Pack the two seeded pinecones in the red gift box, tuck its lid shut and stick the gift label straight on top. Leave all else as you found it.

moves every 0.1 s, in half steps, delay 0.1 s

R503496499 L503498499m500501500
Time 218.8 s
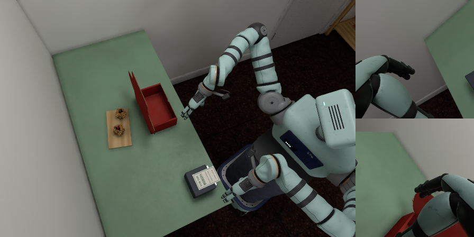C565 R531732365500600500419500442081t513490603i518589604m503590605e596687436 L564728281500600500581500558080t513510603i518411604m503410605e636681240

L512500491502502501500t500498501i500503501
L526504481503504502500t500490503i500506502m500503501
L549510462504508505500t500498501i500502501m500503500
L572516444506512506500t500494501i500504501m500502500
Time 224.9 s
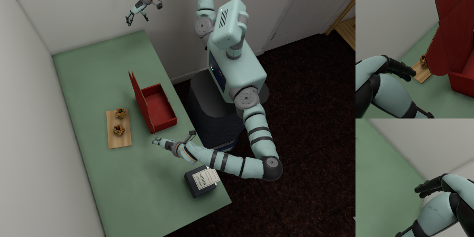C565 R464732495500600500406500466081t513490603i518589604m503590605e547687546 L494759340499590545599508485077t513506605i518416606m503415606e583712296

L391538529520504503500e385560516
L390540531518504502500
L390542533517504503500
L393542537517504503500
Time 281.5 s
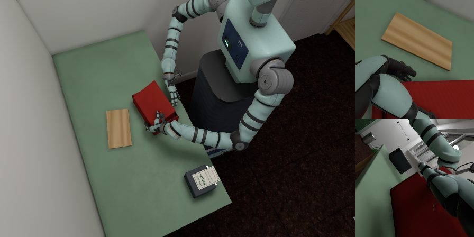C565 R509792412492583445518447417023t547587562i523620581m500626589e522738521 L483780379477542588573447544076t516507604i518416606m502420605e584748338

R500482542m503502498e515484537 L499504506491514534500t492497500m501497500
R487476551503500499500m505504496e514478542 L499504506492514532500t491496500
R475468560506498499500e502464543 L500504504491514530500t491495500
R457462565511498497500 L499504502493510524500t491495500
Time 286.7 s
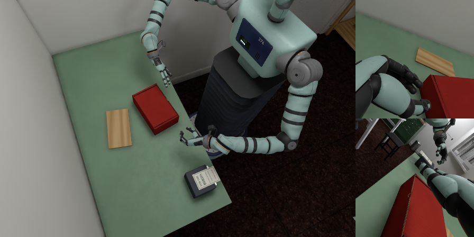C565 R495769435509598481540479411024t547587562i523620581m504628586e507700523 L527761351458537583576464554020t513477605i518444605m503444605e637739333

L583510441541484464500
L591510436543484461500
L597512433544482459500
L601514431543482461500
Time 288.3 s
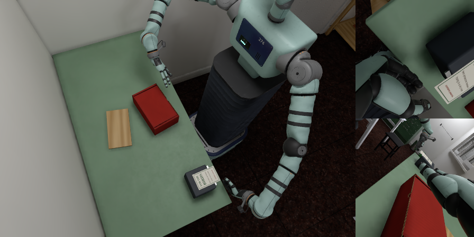C565 R496769435509598481540479411024t547587562i523620581m504628586e507700523 L573784300440500580500400500020t513477605i518444605m503444605e634727323

hold
hold
hold
L501498503
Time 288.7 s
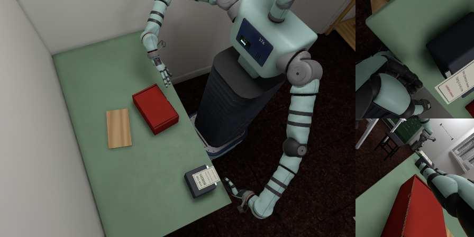C565 R495769435509598481540479411024t547587562i523620581m504628586e507700523 L572784300440500580500400500020t513477605i518444605m503444605e633727323

L501498503
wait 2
L495496504t500497499i500502499
L488496509t500493498i500504499m500501500
L479496515t500498500i500501500m500499500e496510507
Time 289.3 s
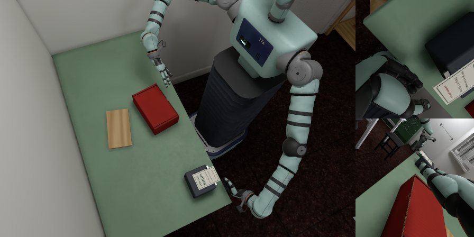C565 R496769435509598481540479411024t547587562i523620581m504628586e507700523 L571784301440500580500400500016t513475604i518446605m503445605e633727323

L472496518t500496499i500502500m500501500e493512507
L471496517t501494498i500504499m500502499e491508506
L473494517t500503501i500499501m500501501e491504504
L477496514m500500501
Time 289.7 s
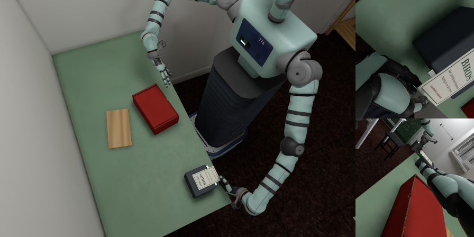C565 R495769435509598481540479411024t547587562i523620581m504628586e507700523 L564784304440500580500400500010t513470603i518449604m503446604e632729324

L481496512i500497501
L488496509
L494496506
L498498503
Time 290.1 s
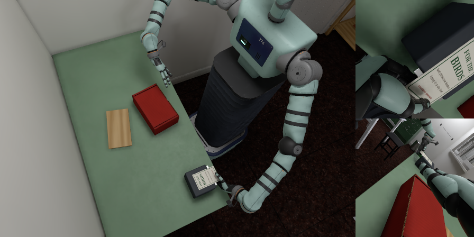C565 R495769435509598481540479411024t547587562i523620581m504628586e507700523 L561784306440500580500400500017t513476605i518446605m503445606e630730325

hold
hold
L502496501t500496500i500503500m500503500
Lt500494500i500505500m500506500
Lt500494500i500506500
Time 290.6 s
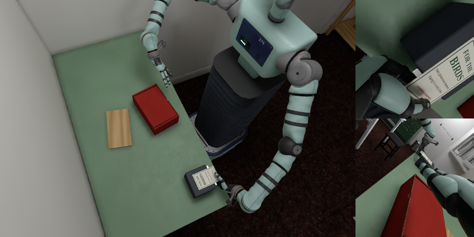C565 R495769435509598481540479411024t547587562i523620581m504628586e507700523 L561784306440500580500400500014t513474605i518447606m503447606e630730325

Lt500494500i500506500m500506500
Lt500495500i500506500m500506500
Lt500495500i500506500m500506500
Lm500502499
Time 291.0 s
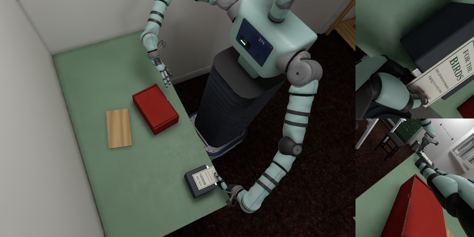C565 R495769435509598481540479411024t547587562i523620581m504628586e507700523 L561784306440500580500400500001t513467605i518454606m503454606e630730325

Lt500494498i499505498m500502499
Lt501490496i499506497m500503498
Lt501488495i499508496m500504498
Lt501490496
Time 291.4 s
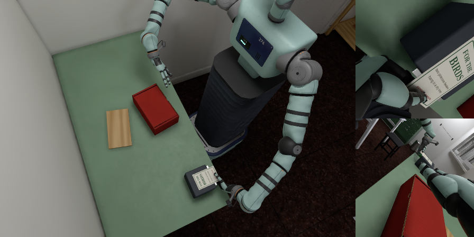C565 R495769435509598481540479411024t547587562i523620581m504628586e507700523 L561784306440500580500400500000t513465604i517456605m503456605e630730325

Lt501490496
hold
L503494499
L503490499
L503480502
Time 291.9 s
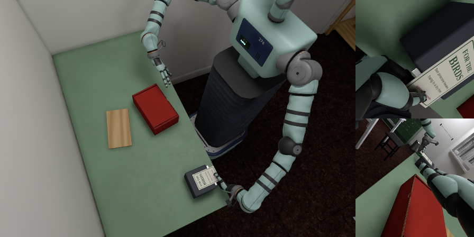C565 R495769435509598481540479411024t547587562i523620581m504628586e507700523 L561784306440500580500400500000t513465604i518456605m503456605e631729325

L504470500
L508460502
L511448505500500500500
L512440507
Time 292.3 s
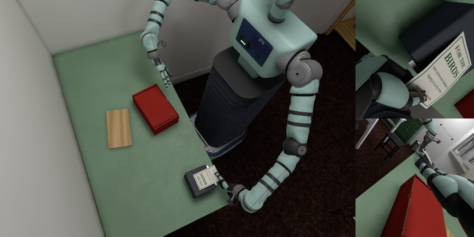C565 R495769435509598481540479411024t547587562i523620581m504628586e507700523 L562777306440500580500400500000t513465604i518456605m503456605e638727323

L513436506
L513444506
L510458506
L507474504
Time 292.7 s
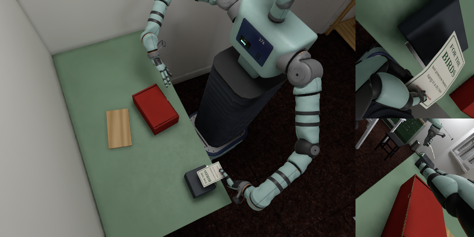C565 R496769435509598481540479411024t547587562i523620581m504628586e507700523 L564765307440501580500400501000t513465604i518456605m503456605e646722321

hold
hold
hold
L492496514
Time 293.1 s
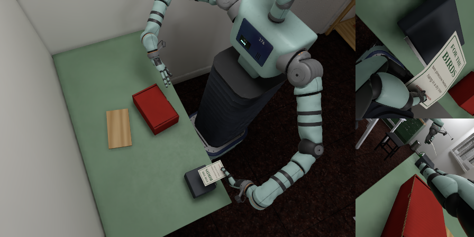C565 R495769435509598481540479411024t547587562i523620581m504628586e507700523 L564763308440500580500400500000t513465604i518456605m503456605e647722320

L478496531501500498500
L464496555500498496500
L450496573500496496500
L443498585500496496500
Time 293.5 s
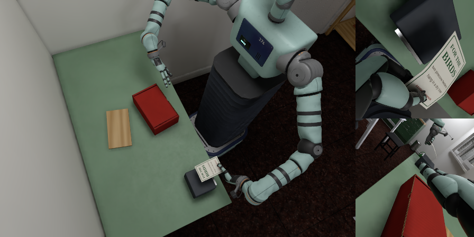C565 R496769435509598481540479411024t547587562i523620581m504628586e507700523 L558763316439501580498400500000t513465604i518456605m503456605e646724321

L438496589500496496500
L437496591500496496500e469524512
L437496591501496494500e461526514
L440496590501496494500
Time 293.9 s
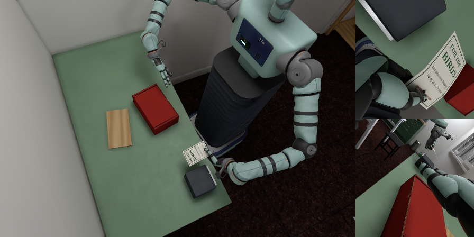C565 R495769435509598481540479411024t547587562i523620581m504628586e507701523 L544763336437503578494400499000t513465604i518456605m503456605e640728324

L440496590500498496500
L438496589500498496500
L438496589500496496500
L437496591501496494500e435518526
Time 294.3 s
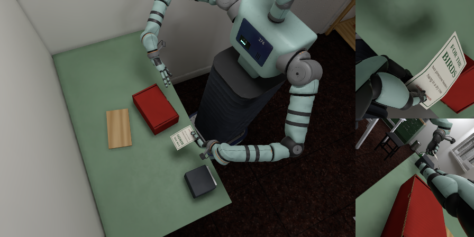C565 R495769435509598481540479411024t547587562i523620581m504628586e507700523 L529763355436505577490401498000t513465604i518456605m503456605e628732326

R500498500 L438496589501496494500t500490496m501504498
R487498502500502500500 L440496590499496494500
R469500500502506501500 L440496590499496494500
R444502499503512502500 L438496589501496494500
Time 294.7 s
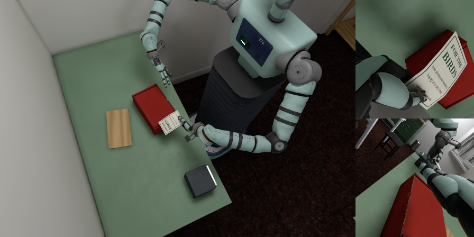C565 R493769435509598481539480410024t547587562i523620581m504628586e507701522 L515762375434508575486401497000t513465604i518456605m504456605e611734333

R421504498505516503500 L439496587501496494500
R411504499507516504500 L441496584500494496500e430502553
R416504500507516504500 L447496578500496496500e436500555
R437502499505514503500 L462496559
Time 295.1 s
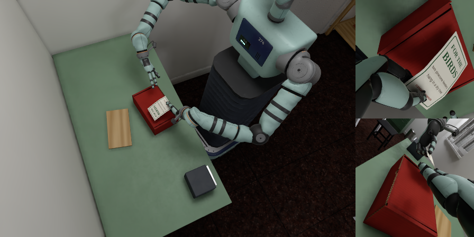C565 R475771435505599485529484406024t547587562i523620581m504628586e504703515 L500762395432509573482402496000t513465604i518456605m504456605e595734344

R461500499503508502500 L478498536499498497500
R482496498501504503500 L492496516
R498496499 L501496503500498500500
R503496499
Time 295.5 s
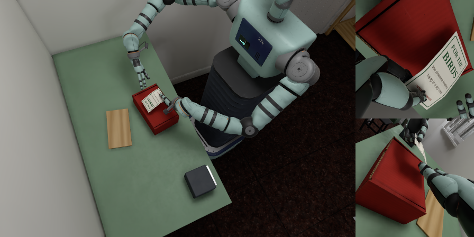C565 R467771435504599486524485404024t547587562i523620581m504628586e503703512 L495762402432511573480402495000t513465604i518456605m504456605e591733348

hold
hold
hold
L504496498
hold
